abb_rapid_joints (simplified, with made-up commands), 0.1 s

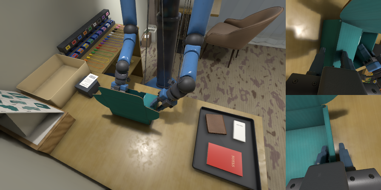R joints -13 3 85 -15 -56 16, 569 -148 848, 57 -8 -82, 0 -100 10, 29. L joints 2 14 81 36 -83 1, 567 106 905, 21 -57 -79, 0 -81 59, 40. Torso joints 769. Base. Camera 927 215 1543, -53 -26 -81, -34 94 -8
T_ROB_R: MoveAbsJ [-13.2,3.2,85.5,-14.6,-56.4,16.2], v10, fine, tool0;
T_ROB_R: g_MoveTo 28.7;
T_ROB_L: MoveAbsJ [2.3,14.0,80.8,35.8,-83.3,1.3], v10, fine, tool0;
T_ROB_L: g_MoveTo 40.5;
Set_torso [768.9];
Set_base [0.0,0.0,0.0];

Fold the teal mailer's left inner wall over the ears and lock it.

T_ROB_R: MoveAbsJ [-13.3,3.4,83.0,-16.1,-53.2,17.9], v100, fine, tool0;
T_ROB_L: MoveAbsJ [0.6,14.6,80.0,35.5,-82.2,2.7], v150, fine, tool0;
Set_torso [768.0];
Set_base [0.0,-0.1,0.0];
